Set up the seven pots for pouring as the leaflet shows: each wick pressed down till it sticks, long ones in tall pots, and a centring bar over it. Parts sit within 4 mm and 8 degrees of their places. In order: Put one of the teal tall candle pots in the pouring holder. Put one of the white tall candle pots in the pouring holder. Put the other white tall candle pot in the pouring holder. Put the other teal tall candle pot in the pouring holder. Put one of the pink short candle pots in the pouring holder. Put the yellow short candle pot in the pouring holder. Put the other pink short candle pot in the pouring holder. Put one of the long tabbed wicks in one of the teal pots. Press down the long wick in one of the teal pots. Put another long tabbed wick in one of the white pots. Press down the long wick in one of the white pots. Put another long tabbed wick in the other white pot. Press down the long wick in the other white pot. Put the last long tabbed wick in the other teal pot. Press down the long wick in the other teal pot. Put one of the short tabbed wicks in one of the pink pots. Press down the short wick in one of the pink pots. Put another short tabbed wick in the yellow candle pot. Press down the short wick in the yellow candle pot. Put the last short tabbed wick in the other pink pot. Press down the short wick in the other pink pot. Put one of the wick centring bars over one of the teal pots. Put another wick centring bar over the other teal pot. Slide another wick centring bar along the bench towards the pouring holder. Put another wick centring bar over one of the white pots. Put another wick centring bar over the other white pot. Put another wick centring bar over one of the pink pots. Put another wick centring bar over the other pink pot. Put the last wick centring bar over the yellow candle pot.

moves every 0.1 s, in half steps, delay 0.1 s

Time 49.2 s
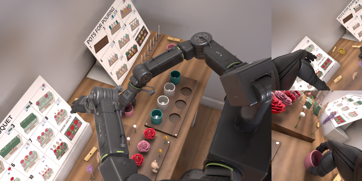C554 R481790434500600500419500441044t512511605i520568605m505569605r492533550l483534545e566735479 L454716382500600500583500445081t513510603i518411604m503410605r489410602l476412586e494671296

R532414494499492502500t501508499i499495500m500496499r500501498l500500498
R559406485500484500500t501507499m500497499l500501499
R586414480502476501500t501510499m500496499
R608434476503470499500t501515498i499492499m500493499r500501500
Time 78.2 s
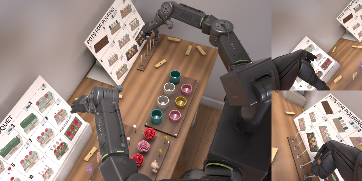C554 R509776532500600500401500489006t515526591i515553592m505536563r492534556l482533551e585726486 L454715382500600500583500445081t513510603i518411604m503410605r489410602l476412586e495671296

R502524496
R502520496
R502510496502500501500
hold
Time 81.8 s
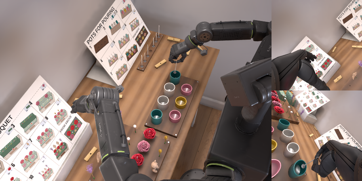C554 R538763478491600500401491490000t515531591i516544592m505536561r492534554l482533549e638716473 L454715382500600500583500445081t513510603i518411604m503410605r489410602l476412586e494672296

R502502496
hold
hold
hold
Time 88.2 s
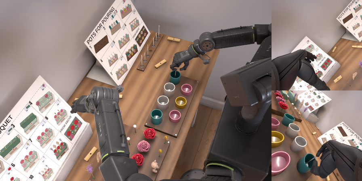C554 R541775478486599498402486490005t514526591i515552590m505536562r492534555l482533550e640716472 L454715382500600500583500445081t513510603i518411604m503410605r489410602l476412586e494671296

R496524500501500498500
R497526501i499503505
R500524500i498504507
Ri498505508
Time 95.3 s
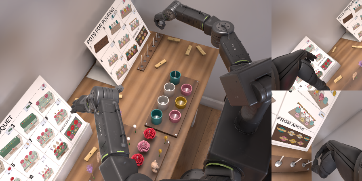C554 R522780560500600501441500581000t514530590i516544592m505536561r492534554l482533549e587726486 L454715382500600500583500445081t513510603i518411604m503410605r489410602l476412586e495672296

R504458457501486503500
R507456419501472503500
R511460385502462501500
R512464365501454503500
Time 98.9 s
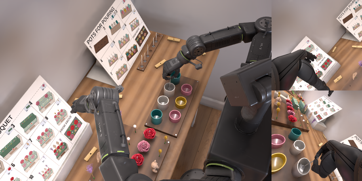C554 R529772459491600497404491473000t514531590i516543592m505536561r492534554l482533549e628718479 L454715382500600500583500445081t513510603i518411604m503410605r489410602l476412586e494672296

R502550496
R502526496
hold
R501502498
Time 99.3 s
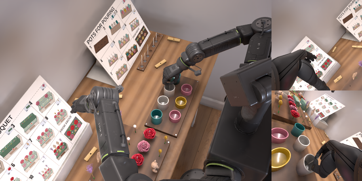C554 R530778459490599497404490473000t514531590i516543592m505536561r492534554l482533549e627719480 L454716382500600500583500445081t513510603i518411604m503410605r489410602l476412586e494672296

hold
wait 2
R501500498
Ri500500501
Rt500499500i500501500
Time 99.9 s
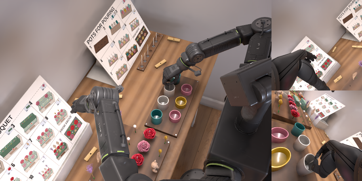C554 R529779459490599497404490473000t514531590i516543592m505536561r492534554l482533549e626719480 L454715382500600500583500445081t513510603i518411604m503410605r489410602l476412586e494672296

Rt500498500i500502500
R501492498t500497500i500503500
R503482499499500502500t500496500i499503500
R507468499498500504500t500496500i499508500m500500501r500500501
R515462501499500506500t500498500l500500501
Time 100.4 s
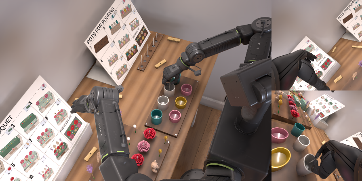C554 R530777459490599497404489473002t514527590i516546592m505536561r492534554l482533549e628718479 L454716382500600500583500445081t513510603i518411604m503410605r489410602l476412586e494672296

R520468501
R521480502
R515490501499500502500
R509496500
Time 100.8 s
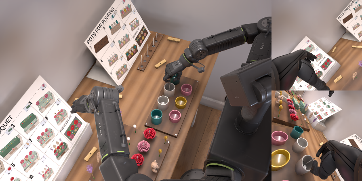C554 R532772460487599497405487473006t514526590i515553592m505536562r492534555l482533550e632716477 L454715382500600500583500445081t513510603i518411604m503410605r489410602l476412586e494672296

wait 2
Rm500500501
hold
R502502496
R502508496
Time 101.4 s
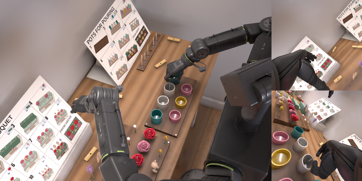C554 R533772460487599496405486473006t514526590i515553592m505536563r492534555l482533550e632716477 L454716382500600500583500445081t513510603i518411604m503410605r489410602l476412586e494672296

R502512496
R502512496
R501512498
R499512497
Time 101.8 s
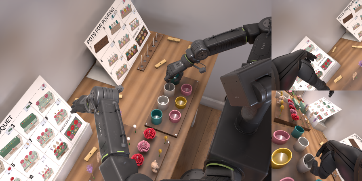C554 R533775460487599496405486473006t514526590i515553592m505536563r492534555l482533550e632716477 L454715382500600500583500445081t513510603i518411604m503410605r489410602l476412586e494672296

R496514498
R495518497
R494522499500500500500i499501502
R496524500
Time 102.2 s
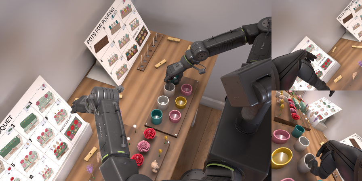C554 R532776459486599496405486473005t514526590i516550588m505536563r492534555l482533550e631716478 L454715382500600500583500445081t513510603i518411604m503410605r489410602l476412586e494672296

R499524502i498503505
R502522501i498505507
hold
Ri497507509
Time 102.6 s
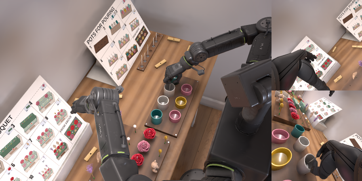C554 R531776459485599496405485473004t514526590i516548586m505536563r492534555l482533550e630717478 L454716382500600500583500445081t513510603i518411604m503410605r489410602l476412586e494672296

Ri497508509
Ri497509510
R504518502i497511511
R506508501
R510494503i497511511
R510478503i497511510
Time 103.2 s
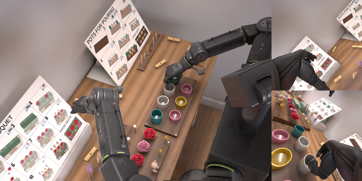C554 R532775459486599496405485473005t514526590i515551590m505536563r492534555l482533550e631716478 L454716382500600500583500445081t513510603i518411604m503410605r489410602l476412586e494672296

R510464503i497510508
R504466500
R504476497i500500499
Ri501493495
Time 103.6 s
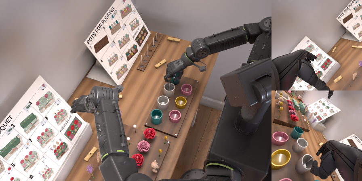C554 R533771460487599496405486473010t514526590i513561598m505536563r492534555l482533550e633715477 L454716383500600500583500445081t513510603i518411604m503410605r489410602l476412586e494672296

Ri502492494
Rt500501500
hold
R498496504t500499499i500497498m500500499
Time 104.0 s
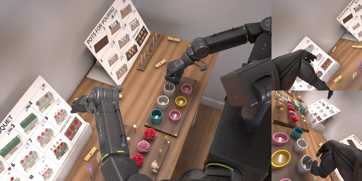C554 R533770460487599496405486473006t514526590i515553592m505536563r492534555l482533550e633715477 L454715382500600500583500445081t513510603i518411604m503410605r489410602l476412586e494672296

R495490511t500499500i500500499
R486490533501502498500i500498499
R473494563502504496500t501503499i501496499m500500498r500500498l501500498
R461502590501508494500t500501500i500501501m500500501r500500501l501500500
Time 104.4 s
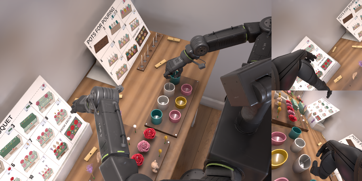C554 R531769465488599497404487474005t514526590i515551591m506536561r492534555l482533550e631716478 L454715382500600500583500445081t513510603i518411604m503410605r489410602l476412586e494672296

R452506608501508494500r500500501
R449506615502510492500t500499501r500500501l500500501
R447506619504510493500
R447506619504510493500
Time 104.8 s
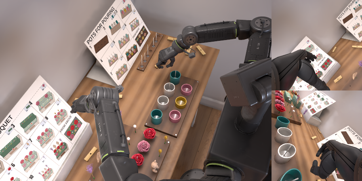C554 R523771483492600497403492478006t515526590i515553592m506536563r492534556l482533550e621720482 L454715382500600500583500445081t513510603i518411604m503410605r489410602l476412586e494672296

R446504621504510493500
R446506621504510493500
R446506621504510493500
R448506617504510493500e400520512
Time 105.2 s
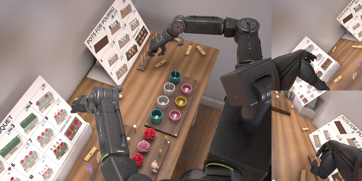C554 R514772504496600498401496484006t515526591i515553592m506536563r492534555l482533550e607724486 L454715382500600500583500445081t513510603i518411604m503410605r489410602l476412586e495672296

R451506612504510493500e393512509
R457506595504508496500
R470510568504506497500
R483510538504504497500
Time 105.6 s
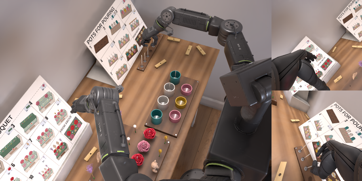C554 R506774521499600498401499488006t515526591i515553592m506536563r492534555l482533550e592726486 L454716382500600500583500445081t513510603i518411604m503410605r489410602l476412586e495672296

hold
hold
hold
R501498498
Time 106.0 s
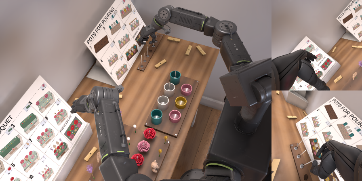C554 R505775523500600500401500489006t515526591i515553592m506536563r492534555l482533550e589727486 L454715382500600500583500445081t513510603i518411604m503410605r489410602l476412586e495672296

hold
R501500498
R501506498502502501500
R501516498
R501524498
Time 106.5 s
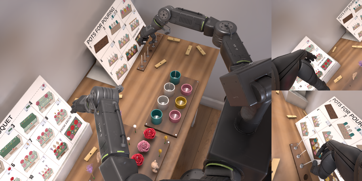C554 R505776523500600500401500490006t515526591i515553592m506536563r492534555l482533550e589727486 L454715382500600500583500445081t513510603i518411604m503410605r489410602l476412586e495672296

R501526498
R502520496
hold
hold
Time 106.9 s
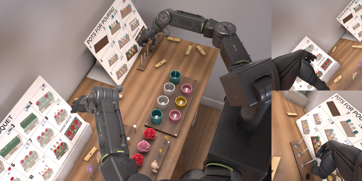C554 R505780523500600500401500490006t515526591i515553592m506536563r492534555l482533550e589729486 L454716382500600500583500445081t513510603i518411604m503410605r489410602l476412586e495672296

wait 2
R501500498t500506500i500495500
hold
Ri501495500
Rt500503500i501495500
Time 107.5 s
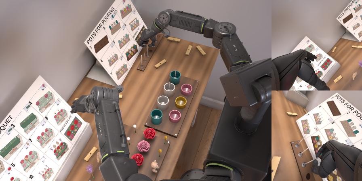C554 R505780523500600500401500490000t515531591i515549592m506536563r492534555l482533550e589729486 L454715382500600500583500445081t513510603i518411604m503410605r489410602l476412586e495672296

Rt500502500i501495500
Rt500503500i500495500
Rt500499499i500499499
Rm500500499
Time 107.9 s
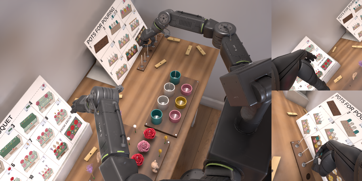C554 R505780523500600500401500490000t515533591i516545592m506536563r492534555l482533550e589729486 L454715382500600500583500445081t513510603i518411604m503410605r489410602l476412586e495672296

Rr500500499l500500499
Rt500501500i500499500m500500498
hold
R502496496
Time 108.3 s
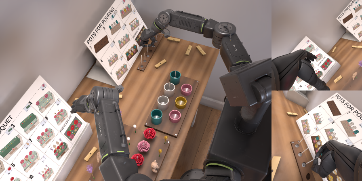C554 R505780523500600500401500490000t515531590i516545592m506536561r492533555l482533549e589729486 L454715382500600500583500445081t513510603i518411604m503410605r489410602l476412586e495672296

R502484496
R503472490
R507462463501496503500i500499499
R513460430501492503500
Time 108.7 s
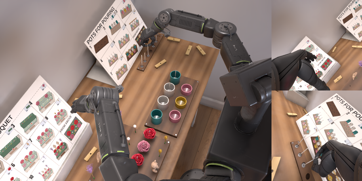C554 R505778523500600500401500490000t515532591i516545592m506536561r492533555l482533549e591728486 L454716382500600500583500445081t513510603i518411604m503410605r489410602l476412586e495672296

R522462399500488504500
R524466380498486504500i500499500
R526470372498484504500t500501499
R525472369496484503500
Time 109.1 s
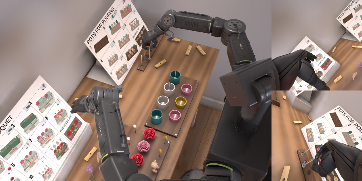C554 R508772507498600501401498483000t515532591i516544592m506536561r492533555l482533549e603725486 L454715382500600500583500445081t513510603i518411604m503410605r489410602l476412586e495672296

R526472368496484503500
R526474368496484504500
R527474366497484505500
R527474366496482503500
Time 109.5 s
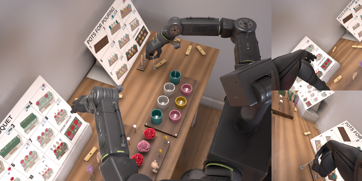C554 R512767486495600500403495475000t515532590i516544592m506536561r492533555l482533549e611723485 L454716382500600500583500445081t513510603i518411604m503410605r489410602l476412586e495672296

R524474367496482503500
R524474367496484503500
R526474368496484503500
R527474370496484503500
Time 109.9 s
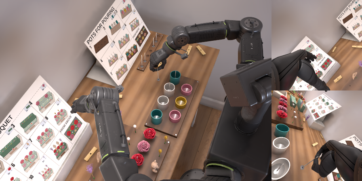C554 R516763464493600499406493466000t515532590i516544592m506536561r492533555l482533549e614721484 L454716382500600500583500445081t513510603i518411604m503410605r489410602l476412586e495672296

R525482374496484503500
R522492386496486503500
R516510419496490503500
R510522453
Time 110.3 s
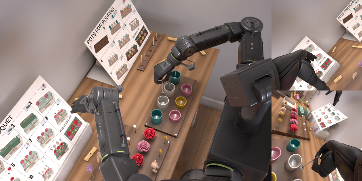C554 R520761443492600497410491458000t515532590i516544592m506536561r492533555l482533549e613722485 L454715382500600500583500445081t513510603i518411604m503410605r489410602l476412586e495672296

R505520480
hold
Ri500499499
R501500498
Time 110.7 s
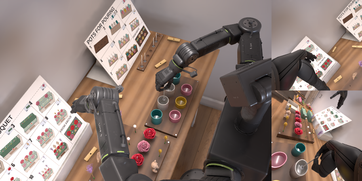C554 R521764440491600496410490457000t515532590i516544592m506536561r492533555l482533549e613722485 L454716382500600500583500445081t513510603i518411604m503410605r489410602l476412586e495672296

hold
hold
R501514498501500503500
R501530498499500506500
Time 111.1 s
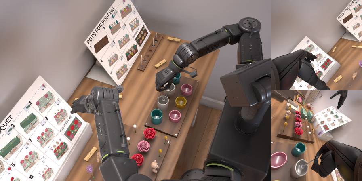C554 R521764440491600496410490457000t515532590i516544591m506536561r492533555l482533549e613722485 L454715382500600500583500445081t513510603i518411604m503410605r489410602l476412586e495672296

R500556500498500508500
R500574500498500508500
R500568500
R501552498
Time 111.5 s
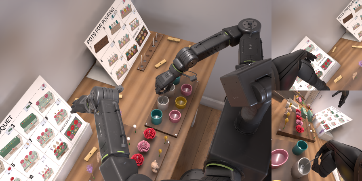C554 R520773441488599495411486457000t515532590i516544591m506536561r492533555l482533549e613724484 L454715382500600500583500445081t513510603i518411604m503410605r489410602l476412586e495672296

R502528496
hold
hold
hold
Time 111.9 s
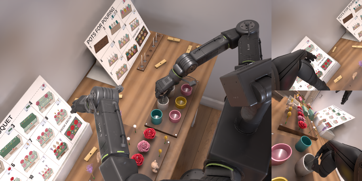C554 R520779441487599495411486457000t515532590i516544591m506536561r492533555l482533549e613725484 L454716382500600500583500445081t513510603i518411604m503410605r489410602l476412586e495672296

hold
R501500498
Rt500500499i500499500
Rt500499500i500501500
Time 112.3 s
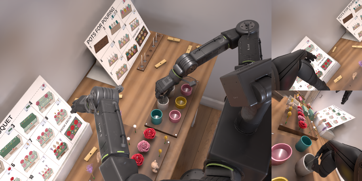C554 R520779441487599495411486457000t515532590i516544591m506536561r492533555l482533549e613725484 L454715382500600500583500445081t513510603i518411604m503410605r489410602l476412586e495672296

Rt500498500i500502500
R501490498t500497501i500503500
R503480499t500496500i499504500
R509468500t500496500i499507500m500500501
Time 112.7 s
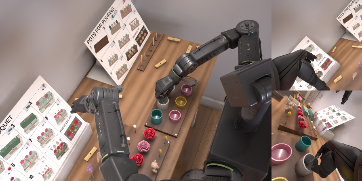C554 R520778441487599495411486457000t514529590i516547591m506536561r492533555l482533549e613725484 L454716382500600500583500445081t513510603i518411604m503410605r489410602l476412586e495672296

R517462502r500500501l500500501
R521468502
R523480503m500500501
hold
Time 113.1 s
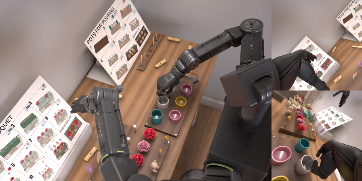C554 R523773441487599495411486457005t514527590i515552591m506536562r492533555l482533550e617722483 L454715382500600500583500445081t513510603i518411604m503410605r489410602l476412586e495672296

R509496500
hold
hold
hold
R499506497499500497500
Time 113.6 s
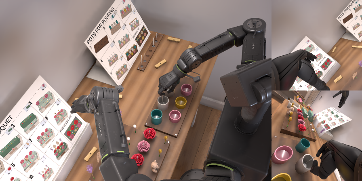C554 R524772442487599495411486457005t514526590i515553591m506536562r492533555l482533550e618722483 L454716382500600500583500445081t513510603i518411604m503410605r489410602l476412586e495672296

R496514498
R496516498
R496514498
R496512498
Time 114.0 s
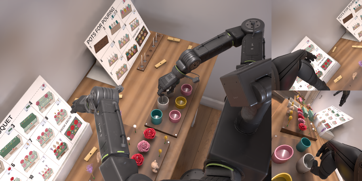C554 R524775442488599494411487457005t514526590i515553591m506536562r492533555l482533550e617723483 L454716382500600500583500445081t513510603i518411604m503410605r489410602l476412586e495672296

R497512496
R497516496
R496520498
R496524498i499502503
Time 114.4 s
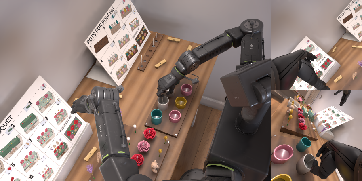C554 R523776441487599494411486457004t514526590i516550588m506536562r492533555l482533550e616723484 L454715382500600500583500445081t513510603i518411604m503410605r489410602l476412586e495672296

R498526499i499503505
R498524499i498504507
Ri498507509
Ri497510511
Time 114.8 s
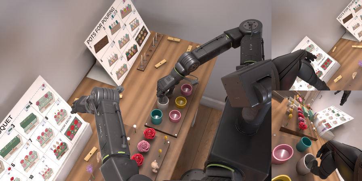C554 R522777441487599494411486457002t514527590i517546584m506536562r492533555l482533550e615724484 L454715382500600500583500445081t513510603i518411604m503410605r489410602l476412586e494672296

Ri497512512
Ri496514513
Ri496516513
Ri496516512
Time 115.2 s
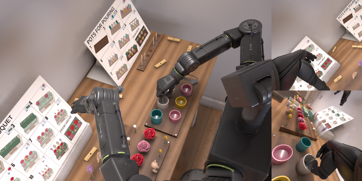C554 R522776441487599494411485457003t514527590i516548587m506536562r492533555l482533550e615724484 L454715382500600500583500445081t513510603i518411604m503410605r489410602l476412586e494672296

R504520502i496516512
R505510503i496516511
R507496504
R507480504
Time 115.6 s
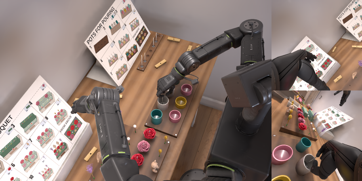C554 R523775441487599494411485457005t514527590i515552591m506536562r492533555l482533550e616724484 L454715382500600500583500445081t513510603i518411604m503410605r489410602l476412586e494672296

R505466503
R504470500
Ri500499499
R506490496500498500500i502491495
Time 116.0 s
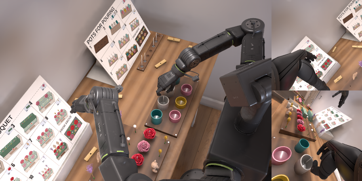C554 R523771441488599494411487457010t514526590i513563597m506536562r492533555l482533550e617722483 L454716382500600500583500445081t513510603i518411604m503410605r489410602l476412586e495672296

R504496497i502489494
hold
hold
R500498500t500499500
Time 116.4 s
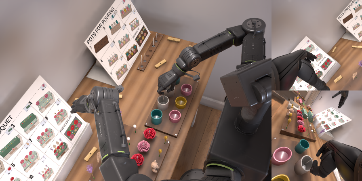C554 R524771442488599494411486456005t515527590i515553592m506536562r492533555l482533550e617722483 L454715382500600500583500445081t513510603i518411604m503410605r489410602l476412586e495672296

R496494507500502500500i501497499
R492490521501504498500i500500499
R480492548502508496500i500501500
R469498576502512496500
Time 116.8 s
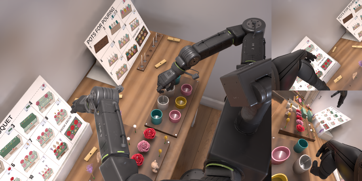C554 R522770445489599494410487458006t514526590i515552591m506536562r492533555l482533550e617722483 L454715382500600500583500445081t513510603i518411604m503410605r489410602l476412586e495672296

R457504599503516495500
R452506613503520495500
R450506618504520493500
R452506619504520493500
